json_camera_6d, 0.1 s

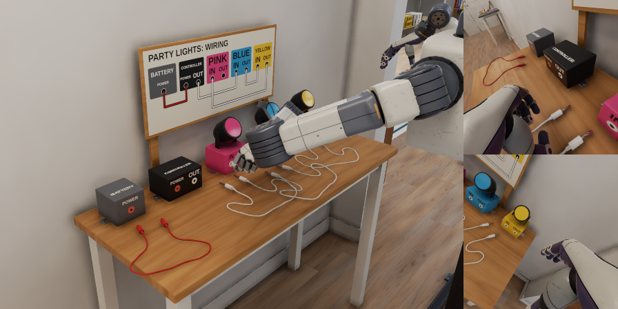R 612 -317 1639, -1 90 43, -75 -29 60, 96, tips 15 -12 123, 21 106 124, 4 106 125, -13 107 122, -28 104 102. L 42 45 1408, -21 71 67, 78 -29 55, 18, tips 16 -24 106, 17 -70 108, 6 -44 74, -10 -40 66, -22 -39 60. Base. Camera 1519, 1 -90 -43
{"right": {"position": [0.612, -0.317, 1.639], "rotation": [-0.661, 0.315, -0.681, -0.750, -0.288, 0.595], "gripper": 0.096, "thumb": [0.015, -0.012, 0.123], "index": [0.021, 0.106, 0.124], "middle": [0.004, 0.106, 0.125], "ring": [-0.013, 0.107, 0.122], "little": [-0.028, 0.104, 0.102]}, "left": {"position": [0.042, 0.045, 1.408], "rotation": [-0.587, -0.639, 0.497, 0.781, -0.287, 0.554], "gripper": 0.018, "thumb": [0.016, -0.024, 0.106], "index": [0.017, -0.070, 0.108], "middle": [0.006, -0.044, 0.074], "ring": [-0.010, -0.040, 0.066], "little": [-0.022, -0.039, 0.060]}, "base": [0.000, 0.000, 0.000]}

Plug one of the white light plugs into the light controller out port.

{"right": {"position": [0.612, -0.317, 1.639], "rotation": [-0.661, 0.315, -0.681, -0.750, -0.287, 0.595], "gripper": 0.096, "thumb": [0.015, -0.012, 0.123], "index": [0.021, 0.106, 0.124], "middle": [0.004, 0.106, 0.125], "ring": [-0.013, 0.107, 0.122], "little": [-0.028, 0.104, 0.102]}, "left": {"position": [0.035, 0.058, 1.407], "rotation": [-0.630, -0.631, 0.452, 0.742, -0.317, 0.591], "gripper": 0.018, "thumb": [0.016, -0.024, 0.106], "index": [0.016, -0.069, 0.108], "middle": [0.006, -0.044, 0.074], "ring": [-0.010, -0.040, 0.066], "little": [-0.021, -0.039, 0.060]}, "base": [0.000, 0.000, 0.000]}
